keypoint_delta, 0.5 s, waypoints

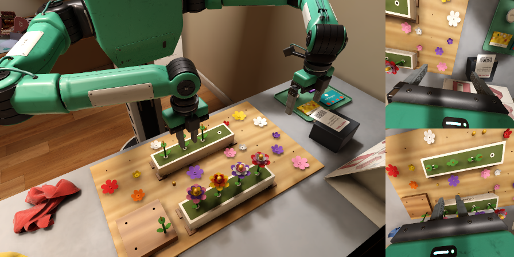R -38 518 478, -1 100 0, 87 0 49, 29. L 322 503 605, 0 100 0, 87 0 49, 110. Base. Camera 709, -3 70 71, 100 5 0

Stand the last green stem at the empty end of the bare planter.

R433523312500499499500499499 L500500500499500500499500500 B500500500
